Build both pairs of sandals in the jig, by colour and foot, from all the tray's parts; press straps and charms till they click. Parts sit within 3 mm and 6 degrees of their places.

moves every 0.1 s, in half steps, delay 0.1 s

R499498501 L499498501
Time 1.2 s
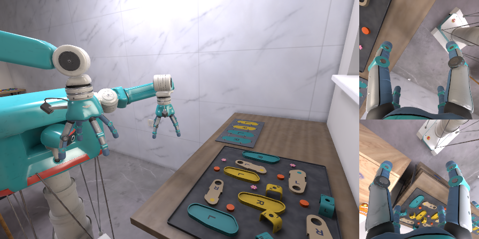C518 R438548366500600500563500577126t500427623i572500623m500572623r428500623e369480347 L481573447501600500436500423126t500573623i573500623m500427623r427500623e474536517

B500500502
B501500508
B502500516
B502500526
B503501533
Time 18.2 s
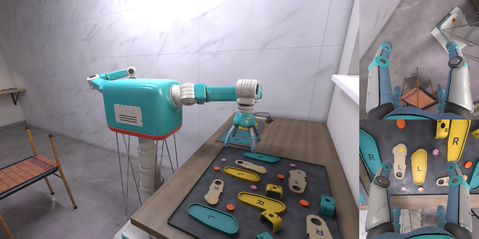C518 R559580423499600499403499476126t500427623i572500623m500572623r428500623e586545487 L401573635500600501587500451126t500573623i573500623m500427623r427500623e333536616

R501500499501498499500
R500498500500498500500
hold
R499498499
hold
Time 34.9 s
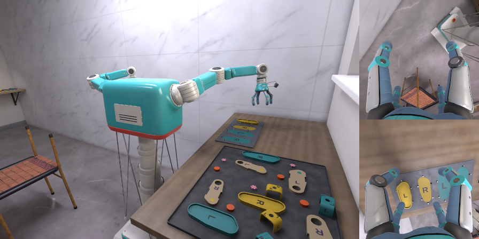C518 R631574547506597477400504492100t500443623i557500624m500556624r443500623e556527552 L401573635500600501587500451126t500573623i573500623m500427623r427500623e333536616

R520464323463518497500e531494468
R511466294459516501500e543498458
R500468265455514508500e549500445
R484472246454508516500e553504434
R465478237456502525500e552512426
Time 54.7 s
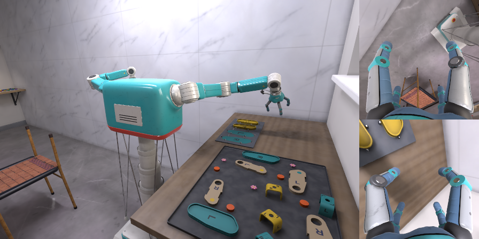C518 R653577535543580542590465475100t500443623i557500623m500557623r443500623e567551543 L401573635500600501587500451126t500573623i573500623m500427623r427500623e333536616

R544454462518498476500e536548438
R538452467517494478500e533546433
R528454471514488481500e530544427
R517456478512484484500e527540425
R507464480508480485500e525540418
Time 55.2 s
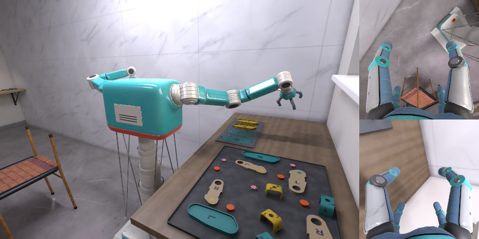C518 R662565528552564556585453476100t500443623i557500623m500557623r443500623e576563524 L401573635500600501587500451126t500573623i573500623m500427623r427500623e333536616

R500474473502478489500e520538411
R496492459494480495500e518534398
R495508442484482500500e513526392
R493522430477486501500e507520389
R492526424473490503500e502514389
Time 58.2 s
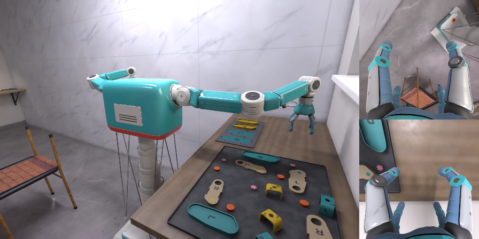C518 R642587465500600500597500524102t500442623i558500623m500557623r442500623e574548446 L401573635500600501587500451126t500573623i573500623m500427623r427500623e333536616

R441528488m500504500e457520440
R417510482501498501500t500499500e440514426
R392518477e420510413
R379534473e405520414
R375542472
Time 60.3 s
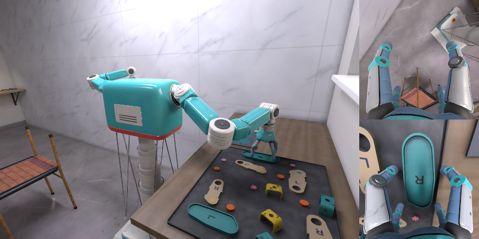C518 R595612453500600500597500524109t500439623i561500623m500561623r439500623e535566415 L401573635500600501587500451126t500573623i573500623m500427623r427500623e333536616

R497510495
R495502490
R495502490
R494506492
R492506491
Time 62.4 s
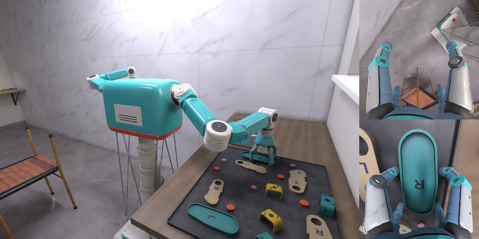C518 R593616451500600500598500521104t500441624i559500624m500559624r441500623e531568414 L401573635500600501587500451126t500573623i573500623m500427623r427500623e333536616

hold
Rt500510500i493500500m500493500r509500501
Rt500513500i489500500m500489500r513500501
Ri489500500m500489500r512500500
Rt500496500i501500500m500499500r500500499
Rt500499500i494500500m500492500r507500500
Rt500505500i486500500m500485500r515500500
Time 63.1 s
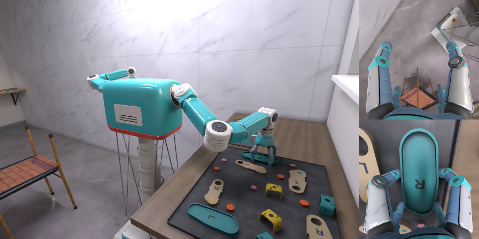C518 R593616451500600500598500521094t500447624i554500623m500555623r445500623e531568414 L401573635500600501587500451126t500573623i573500623m500427623r427500623e333536616

Rt500511500i481500500m500481500r520500500
hold
Ri484500499m500482499
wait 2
R500476503
R499452510
R499438531
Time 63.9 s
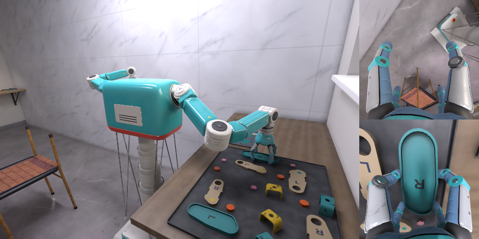C518 R593613451500600500598500521091t500448624i551500624m500553623r447500623e532567414 L401573635500600501587500451126t500573623i573500623m500427623r427500623e333536616

R499438555500498500500
R497456585500496500500
R491480607500496500500
R483494619500496500500e566486531
R475498622500496500500e569466531
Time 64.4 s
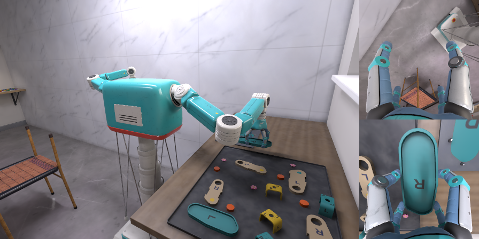C518 R591603475500600499597500524091t500449624i551500624m500553623r447500623e546562420 L401573635500600501587500451126t500573623i573500623m500427623r427500623e333536616

R466508617501494501500e568470538
R463518609
R464530589503496500500
R471536563
R481528534m499482499
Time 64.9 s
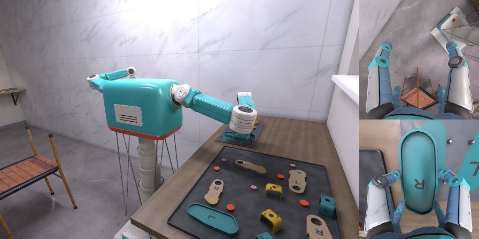C518 R581609501500600500596500527091t500449624i551500624m500553623r447500623e561558431 L401573635500600501587500451126t500573623i573500623m500427623r427500623e333536616

R492514515500498500500m499482499
R497506503m499482499
Rm499482499
R499498499501500501500m498482499
R500496500m498482499
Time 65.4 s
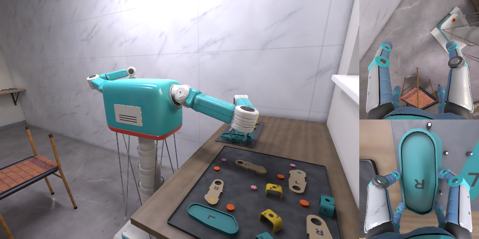C518 R580611503500600500596500528091t500449624i551500624m500553623r447500623e562559433 L401573635500600501587500451126t500573623i573500623m500427623r427500623e333536616

Rm498482499
Rm498482499
Rm498482499
Rm498482499
R500498500m498482499
R502498507m498482499
R504500514m498482499
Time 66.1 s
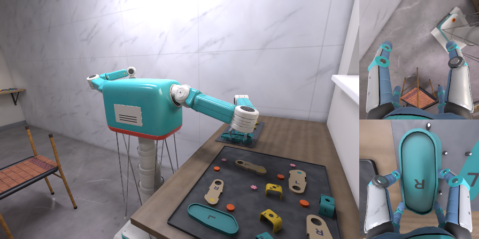C518 R580611503499600500596500528091t500449624i551500624m500553623r447500623e563559433 L401573635500600501587500451126t500573623i573500623m500427623r427500623e333536616

R504502514500502500500m498482499
R504502511m498482499
R502502507m498482499
R502506504m498482499
R500508503m497482499
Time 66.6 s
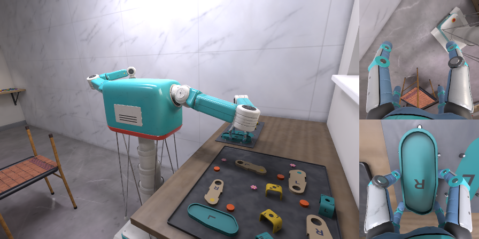C518 R581613506499600500596501527091t500449624i551500624m500553623r447500623e565559436 L401573635500600501587500451126t500573623i573500623m500427623r427500623e333536616

R499510499m497482499
R499510499m497482499
R499508499i484501499m497482499
Ri484501499m497482499r518501499
Ri484501499m497482499r518501499
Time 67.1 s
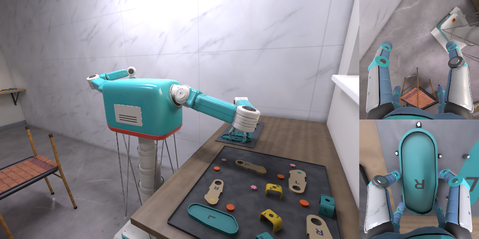C518 R581615506499600500596501527091t500449624i551500624m500553623r447500623e565560436 L401573635500600501587500451126t500573623i573500623m500427623r427500623e333536616

Ri484501499m497482499r518501499
Ri484501499m497482499r518501499
Rm497482499r518501499
Ri485501499m497482499r518501499
Ri485501499m497482499r518501499
Ri485501499m497482499r518501499
Rt500506500i488501500m498486500r514501500
Rt500502500i496500500m499495500r505500500
R500496500t500499500i501500500m500501500r499500500
Rt500498500i502500500m500502500r498500500
R501494499t500497500i503500500m500503500r497500500
R501478496t500496500i504500500m500504500r496500500
R502458489t500491500i509500500m500509500r492500500
R508444467500502500500m500507500r494500500
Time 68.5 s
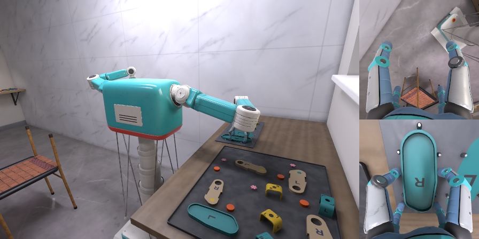C518 R581611505499600500596500527103t500443624i557500624m500559623r441500623e564558435 L401573635500600501587500451126t500573623i573500623m500427623r427500623e333536616

R515444441500504500500m500504500
R519462410500506500500t500498499r499500500
R518484383500508500500
R510496368499510499500
R500500364499510499500
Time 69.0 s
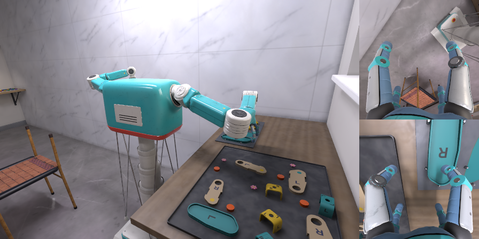C518 R586603484499600501598500522112t500437623i563500624m500563623r437500623e552560424 L401573635500600501587500451126t500573623i573500623m500427623r427500623e333536616

R489500362500508500500
R479498364500508500500
R468498370497510500500
R461498378497508500500e404504479
R461502402499506499500e419520492
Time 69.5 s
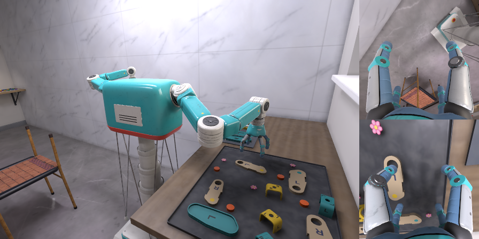C518 R581603444500600500599500513113t500437623i563500624m500563623r437500623e519561409 L401573635500600501587500451126t500573623i573500623m500427623r427500623e333536616

R467504431500506500500e440518498
R481502462
R492500482
hold
hold
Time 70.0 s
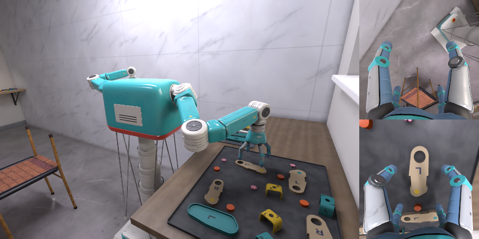C518 R576604434500600500599500511113t500437623i563500624m500563623r437500623e510564408 L401573635500600501587500451126t500573623i573500623m500427623r427500623e333536616

hold
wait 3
R497518500t500505500i497500500m500496500r504500500
R497538500t500513500i489500500m500489500r512500500
R499548499m500489500r512500500
R499546499i490500500m500489500r512500500
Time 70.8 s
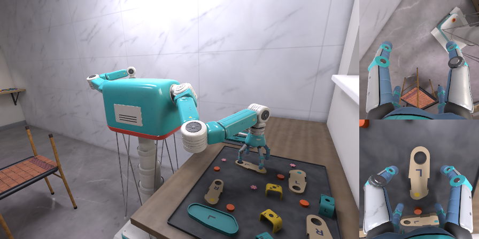C518 R576608434500600500599500510104t500442623i559500624m500559623r441500623e509565409 L401573635500600501587500451126t500573623i573500623m500427623r427500623e333536616

R500534500t500504500i489500500m500489500r512500500
R500518500t500503500i489500500m500488500r512500500
R500508500t500504500i489500500m500488500r512500500
Rt500507500i489500500m500488500r511500500
Rt500508500i490500500m500501500r499500500
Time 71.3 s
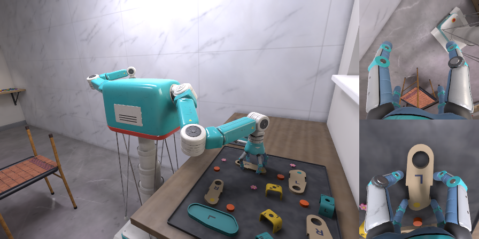C518 R576616434500600500599500511077t500453623i542500624m500544623r457500623e508569410 L401573635500600501587500451126t500573623i573500623m500427623r427500623e333536616

Rt500511500i501500499
Rt500501500i497500499m500496499r505500499
Rt500504499i490500498m500486498r513500498
Rt500507498i482500496m500480496r518500496
Rt500510498m500480496r518501496
Ri483501496m500482497r518501497
Ri484501496r517501497
Ri484501496r517501497
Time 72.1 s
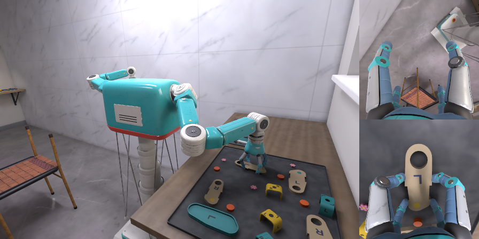C518 R576616434500600500599500510071t500458623i538500623m500542623r458500623e508569410 L401573635500600501587500451126t500573623i573500623m500427623r427500623e333536616

Ri484501496r517501497
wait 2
R500476503i484501496m499483497r517501497
R505452510i484501496m499483497r517501497
R512438532i484502496m499483497r517502497
R519438557i484502496m499483497r517502497
R531458586500498500500i484502497m499483497r517502497
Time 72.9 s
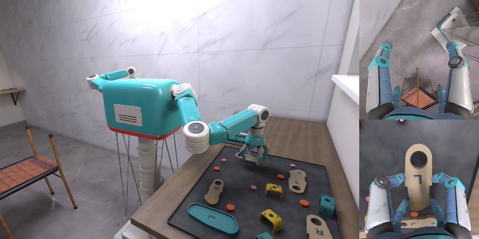C518 R578605441500600500599500510071t500458623i538500623m500542623r458500623e514565409 L401573635500600501587500451126t500573623i573500623m500427623r427500623e333536616

R539480610500496500500i484502497m499483497r517502497
R544494622i484502496m499483497r517502497
R545498625500498500500i484502496m499483497r517502497
R545498625500496500500i484502496m499483497r517502497e616474547
R543498626i484502496m499483497r517502497e614460552
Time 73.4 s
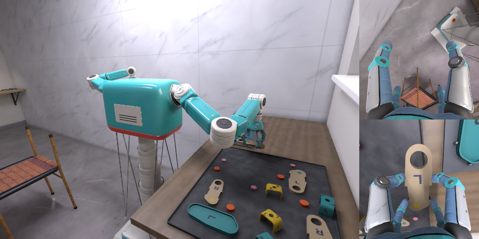C518 R588603473500600499599500514071t500458623i538500623m500542623r458500623e543563419 L401573635500600501587500451126t500573623i573500623m500427623r427500623e333536616

R543498626503498500500i484502496m499483497r517502497
R545498628503498500500i484503496m499483497r517503497
R546498626501496499500i484503496m499483497r517503497
R543496623501496499500i484503496m499483497r517503497
R538496608i484503496m499483497r517503497
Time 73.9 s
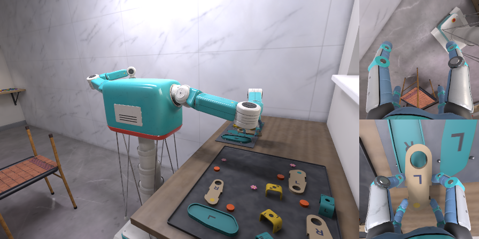C518 R598603504500600499599500516071t500458623i538500623m500542623r458500623e566556436 L401573635500600501587500451126t500573623i573500623m500427623r427500623e333536616

R534496591i484503496m498483497r517503497
R531498583503498500500i485503496m498483497r517503497e543484575
R532498584i485503497m498483497r517503497e537508578
R532498587500496500500i485503497m498483497r517503497e534534589
R531500594500496500500i485503497m498483497r517503497
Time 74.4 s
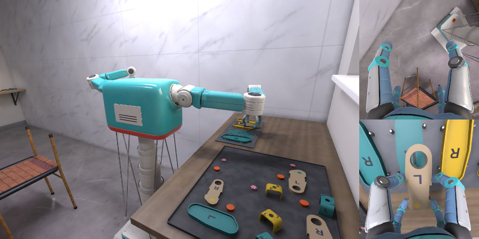C518 R608603532499600500598501518071t500458623i538500623m500542623r458500623e582553464 L401573635500600501587500451126t500573623i573500623m500427623r427500623e333536616

R537496610i485503496m498483497r517503497
R540498621501496499500i485503496m498483497r517503497
R542504625i485503497m498483497r517503497
R540512612501496499500i485503497m498483497r517503497
R532524590t500509499i485503497m498483497r517503497
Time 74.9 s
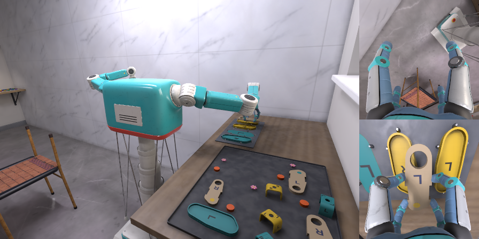C518 R616604560499600499598501520071t500458623i538500623m500542623r458500623e584560492 L401573635500600501587500451126t500573623i573500623m500427623r427500623e333536616

R522530562i485503497m498483497r517503497
R512524535i485503497m498483497r517503497
R505512512i485503497m498483497r517503497
R501502501i485503497m498483497r517503497
Ri485504497m498483497r517504497
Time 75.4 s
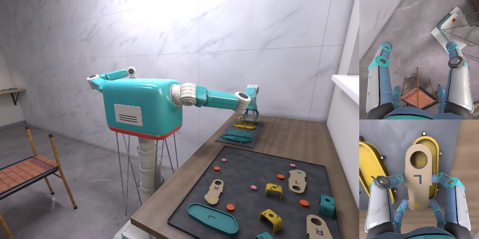C518 R620610572500600500598500521071t500458623i539500623m500542623r458500623e581562511 L401573635500600501587500451126t500573623i573500623m500427623r427500623e333536616

R499498499i485504497m498483497r517504497
Ri485504497m498483497r517504497
Rt500508499i485504497m498483497r517504497
Ri485504497m498483497r517504497
Ri485504497m498483497r517504497
Ri485504497m498483497r517504497
R499498501i485504497m498483497r517504497
R499498507500498500500i485504497m498483497r517504497
R499498513i485504497m498483497r517504497
R500498516i485504497m498483497r517504497
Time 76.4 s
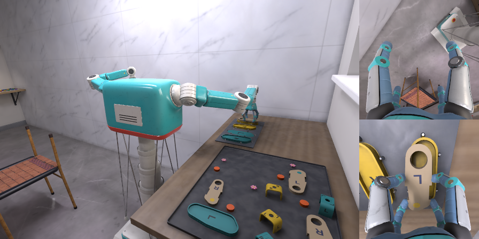C518 R620610574500600500598500522071t500458623i539500623m500542623r458500623e581562512 L401573635500600501587500451126t500573623i573500623m500427623r427500623e333536616

R499500513i485504497m498483497r517504497
R500500506i485504497m498483497r517504497
R499502501i485504497m498483497r517504497
R499502499i486504497m498483497r517504497
R499504499i486504497m498483497r517504497
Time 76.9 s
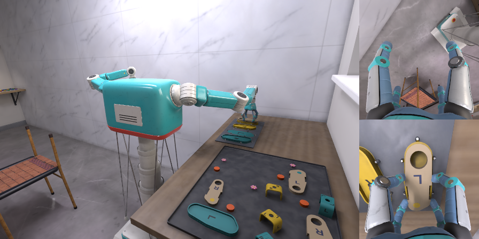C518 R620611576500600500598500522071t500458623i539500623m500542623r458500623e580562515 L401573635500600501587500451126t500573623i573500623m500427623r427500623e333536616

R501504499i486504497m498483497r517504497
Ri486504497m498483497r517504497
R499500499i486504497m497483497r517504497
Ri486505497m497483497r517504497
Ri486505497m497483497r517505497
Ri486505497m497483497r517505497
Ri486505497m497483497r517505497
Ri486505497m497483497r517505497
Ri486505497m497483497r517505497
Ri486505497m497483497r517505497
Rt500505500i491503499m498489499r511503499
Rt500501500i498501500m500497500r503501500
R500498497t500499500i501500500m500501500r499500500
Rt500498500i502500500m500502500r498500500
R500494497t500497500i503500500m500503500r497500500
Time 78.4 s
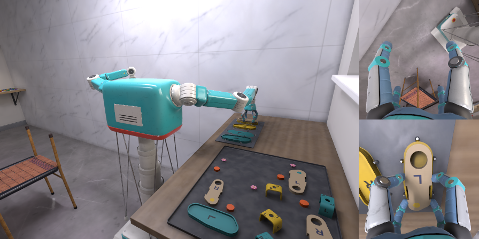C518 R620612576500600500598500522075t500456623i540500623m500544623r456500623e580562515 L401573635500600501587500451126t500573623i573500623m500427623r427500623e333536616

R497480495t500495500i507500500m500505500r495500500
R495464485500502500500t500491500i513500500m500509500r491500500
R488454462500506500500t500494500i510500500m500506500r494500500
R480456435500512500500t500497500i506500500
R473472404500516500500
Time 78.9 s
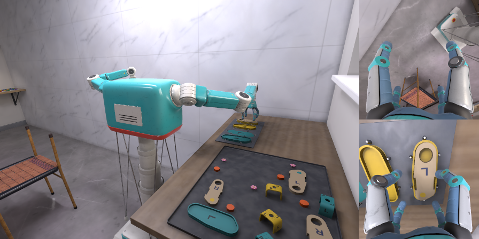C518 R618605570500600500598500519090t500448623i551500623m500552623r449500623e582561510 L401573636500600501587500451126t500573623i573500623m500427623r427500623e333536616

R464488383501520501500e509496363
R461496372501522501500
R461498372500522500500
R464498383499522501500
R468496394499520501500e473438391
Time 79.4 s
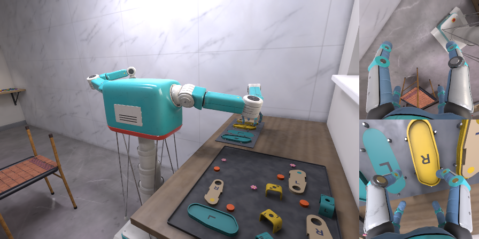C518 R610603535500600500600500498090t500448623i552500623m500552623r448500623e582556468 L401573635500600501587500451126t500573623i573500623m500427623r427500623e333536616

R470498404500516500500
R472498414500514500500e465458419
R472500420500514503500e463504430
R475502414500514503500e454540428
R471500400499518501500e441546419
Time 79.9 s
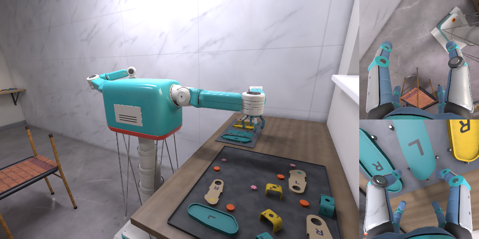C518 R603603514500600501599500485090t500448623i552500623m500552623r448500623e576547449 L401573635500600501587500451126t500573623i573500623m500427623r427500623e333536616

R467498386499520501500
R464498375499522501500
R462498371499524499500
R462498368499524499500
R462498368499522501500
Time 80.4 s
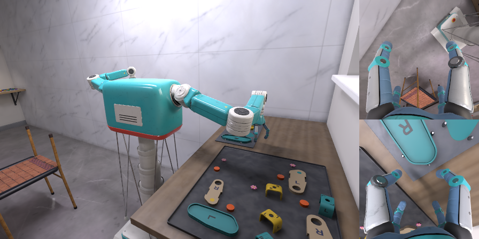C518 R594603478500600501593500464090t500448623i552500623m500552623r448500623e550560422 L401573635500600501587500451126t500573623i573500623m500427623r427500623e333536616

R462498368499522501500
R461500369499524499500e394514457
R459500368499524499500e394510465
R461498369499522501500e403500473
R462498368499522501500
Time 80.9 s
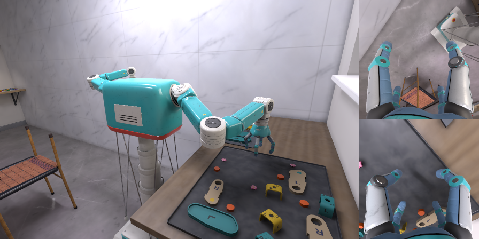C518 R585603442500600501583500444090t500448623i552500623m500552623r448500623e522562410 L401573635500600501587500451126t500573623i573500623m500427623r427500623e333536616

R464500369500524500500
R462498368499524499500e433510497
R462498368497524500500e448516502
R461500369499522501500e457502500
R461500369499522501500
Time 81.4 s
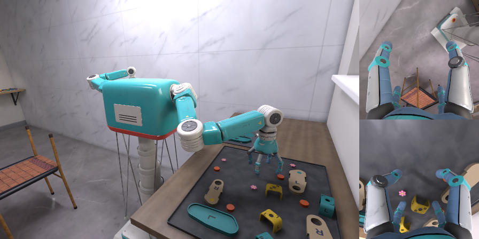C518 R576603406500600500569500428090t500448623i552500623m500552623r448500623e505563408 L401573635500600501587500451126t500573623i573500623m500427623r427500623e333536616

R461498369500524500500e483500501
R461498369499524499500e497502500
R462500373499522501500e507490498
R464498380499522501500e518478495
R471498403497518500500e527492497
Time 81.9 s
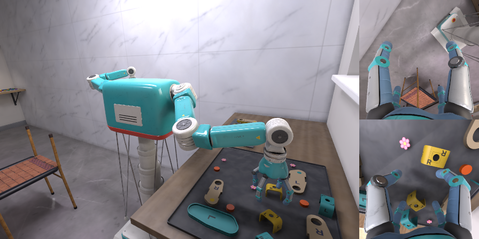C518 R566603371499600501552501415090t500448623i552500623m500552623r448500623e505560407 L401573635500600501587500451126t500573623i573500623m500427623r427500623e333536616

R479502428497512500500e527500500
R489504458500508500500
R496500480
hold
hold
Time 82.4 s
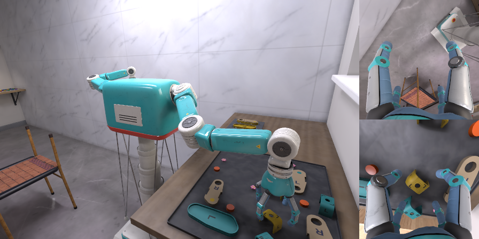C518 R563604361500600501546501411090t500448623i552500623m500552623r448500623e509559407 L401573635500600501587500451126t500573623i573500623m500427623r427500623e333536616

hold
R500500500
hold
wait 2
R497514500t500510500i492500500m500492500r508500500
R493530502t500513500i488500500m500488500r512500500
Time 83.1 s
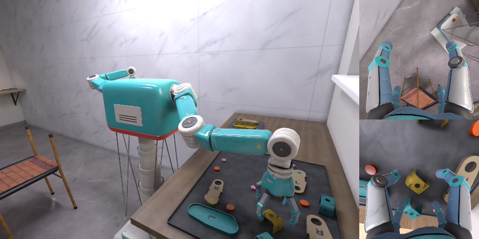C518 R563605361500600501546501411088t500450623i551500623m500551623r449500623e509560407 L401573635500600501587500451126t500573623i573500623m500427623r427500623e333536616

R494538500t500512500m500488500r512500500
R497536500t500510500i488500500m500488500r512500500
R497526500t500511500i488500500m500488500r512500500
R499514501t500512500i488500500m500488500r512500500
R500504500t500513500i487500500m500488500r512500500
